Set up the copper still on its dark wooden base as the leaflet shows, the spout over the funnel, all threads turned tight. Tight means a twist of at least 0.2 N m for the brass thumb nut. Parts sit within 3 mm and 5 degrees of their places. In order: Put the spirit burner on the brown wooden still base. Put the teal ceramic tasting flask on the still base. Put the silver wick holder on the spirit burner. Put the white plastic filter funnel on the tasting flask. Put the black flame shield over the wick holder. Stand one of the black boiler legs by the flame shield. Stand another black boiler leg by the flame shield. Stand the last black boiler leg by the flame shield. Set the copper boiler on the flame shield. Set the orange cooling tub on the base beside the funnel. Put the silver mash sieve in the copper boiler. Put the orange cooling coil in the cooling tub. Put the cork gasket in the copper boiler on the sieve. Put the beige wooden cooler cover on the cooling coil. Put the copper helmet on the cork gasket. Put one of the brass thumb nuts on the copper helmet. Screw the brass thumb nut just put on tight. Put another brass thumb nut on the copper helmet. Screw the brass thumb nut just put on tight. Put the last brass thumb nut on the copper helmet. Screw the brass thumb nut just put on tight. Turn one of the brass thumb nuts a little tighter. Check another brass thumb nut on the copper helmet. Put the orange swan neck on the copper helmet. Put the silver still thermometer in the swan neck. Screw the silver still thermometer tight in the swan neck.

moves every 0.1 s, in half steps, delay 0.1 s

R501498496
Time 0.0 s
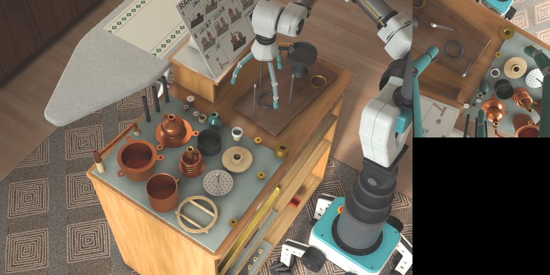C554 R529842546500600500436500423175t500404700i583548700m417548700e592784610

R503500492500496500500
R508506487498488502500
R513516480496478501500t500506500i495497500m505497500
R516526474493472503500t500512500i490494500m510494500
R519534473493466503500t500512500i490494500m510494500
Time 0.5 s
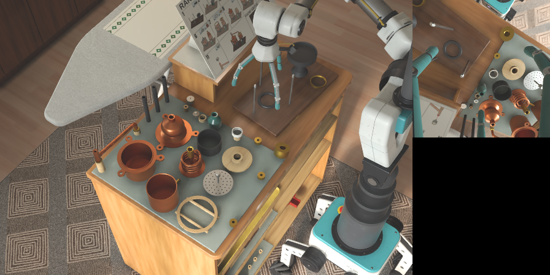C554 R530843544499600498441498419172t500408700i580546700m420546700e593786611

R521538469493464503500t500511500i491495500m509495500
R521538469493464503500t500511500i490495500m510495500
R522540467493464503500t500511500i490495500m510495500
R521540469493462503500t500511500i491495500m509495500
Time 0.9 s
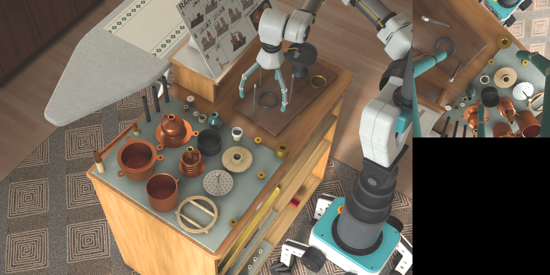C554 R533849540498600495458494410140t500424700i566538700m434538700e593792613

R521540469493462503500t500511500i491494500m509494500
R521540469493462505500t500511500i491494500m509494500
R522540467493464505500t500511500i490494500m510494500
R521540469493464505500t500511500i490495500m510494500
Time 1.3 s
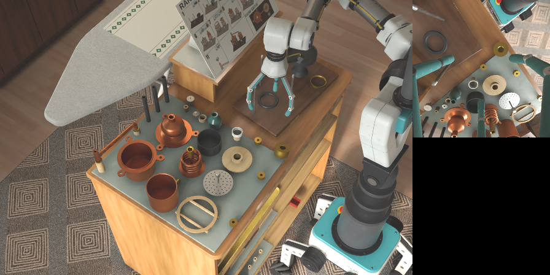C554 R536856535498600491477490403112t500439700i554531700m446531700e593798614

R522540467493464505500t500511500i490494500m510494500
R521540469493464505500t500512500i490494500m510494500
R521540469493462505500t500512500i490494500m510494500
R521540469493462505500t500501500i499499500m501500500
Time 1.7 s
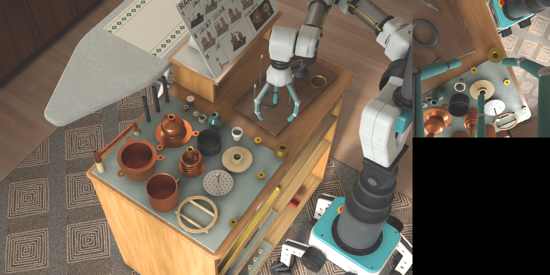C554 R540862531498599486497486401082t500454700i542524700m458524700e593804615

R520540467493462507500t500506499i491495499m509495499e505536505
R522540467493464507500t500503500i497499500m503499500
R522540467493464507500i496498500m504497500
R521542469493464507500t500506499i493496499m507496499
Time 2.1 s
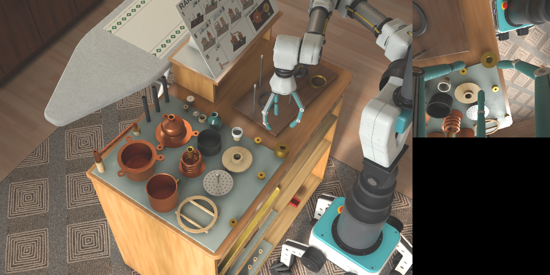C554 R543869526498598482517483403068t500460699i535520699m465520699e593810615

R519542469493464507500t500501500i499499500m501499500
R519544471495468507500t500499500
R516546476495474505500
R511548482497482504500
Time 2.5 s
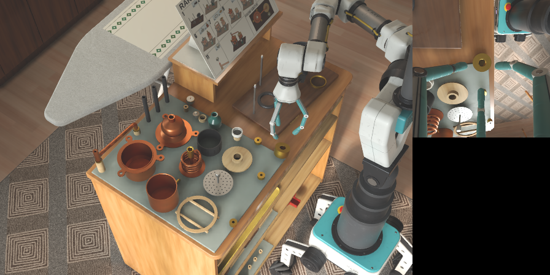C554 R546876521498598478536481409064t500461699i533519699m467519699e593816615

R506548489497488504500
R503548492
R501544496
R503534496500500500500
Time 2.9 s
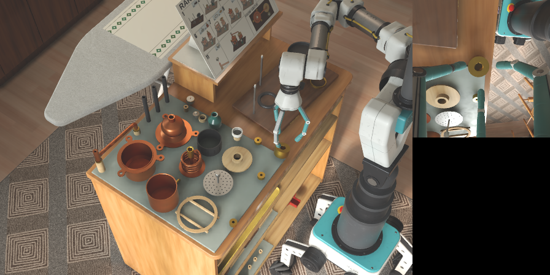C554 R547883520498597477542480412066t500461699i534519700m466519700e594822615

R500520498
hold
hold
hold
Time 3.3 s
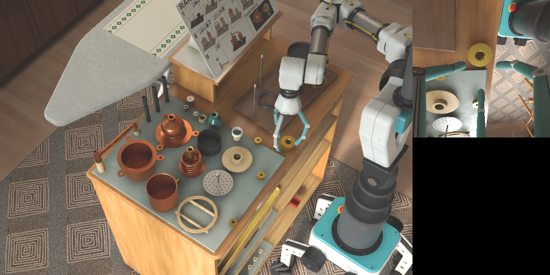C554 R547887520498597477542480412066t500461699i534519700m466519700e595824615

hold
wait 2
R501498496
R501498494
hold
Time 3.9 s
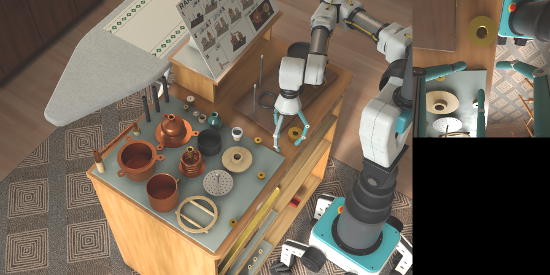C554 R547887520498597477542480412066t500461699i534519700m466519700e595824615

hold
hold
R500490498
R500484498
R500478498
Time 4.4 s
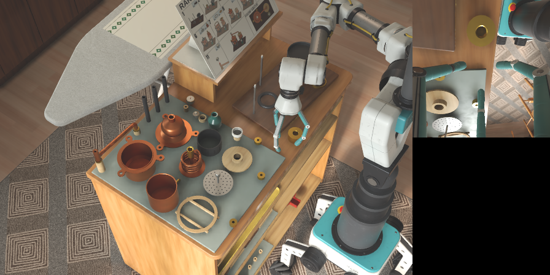C554 R547886519498597477542480412066t500461699i534519700m466519700e594823615

R500480498
hold
hold
hold
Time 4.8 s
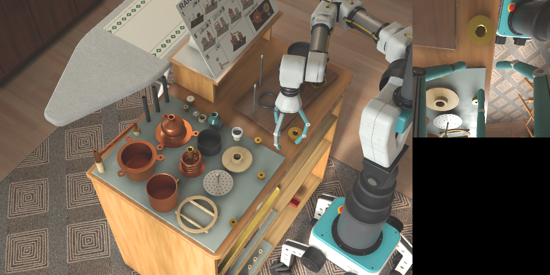C554 R547884519498597477542480412066t500461699i534519700m466519700e594822615

hold
hold
B500505500
R501498496 B500514501
B499525502
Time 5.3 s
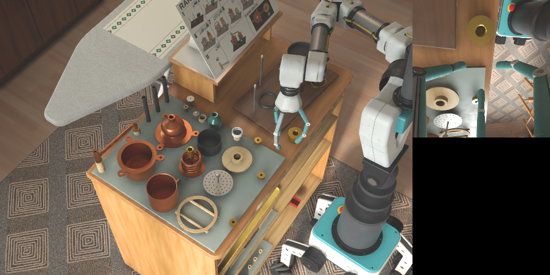C554 R547884519498597476542480412066t500461699i534519700m466519700e592822613

B499535503
B498544504
B498552504
B498558505
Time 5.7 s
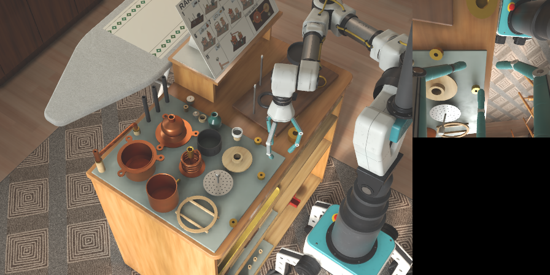C554 R537884505498597476543480412066t500461699i534519700m466519700e579822598

B498563505
B498566506
B498569506
B498570506
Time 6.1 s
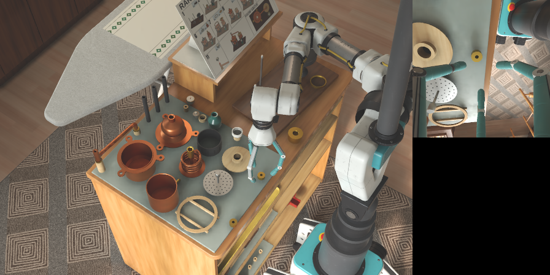C554 R520884482498597477544480413066t500461699i534519700m466519700e560822575

B498570506
B498568506
B498564505
B498559505
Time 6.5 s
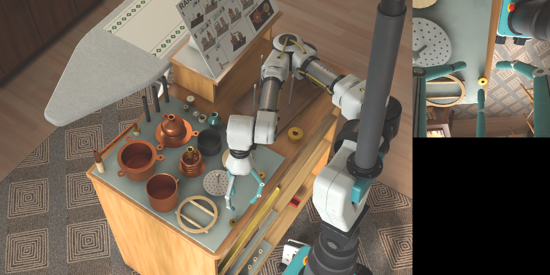C554 R502884457499597477546480413066t500461699i534519700m466519700e542822552

B498552505
B498545504
B499536503
B499526502
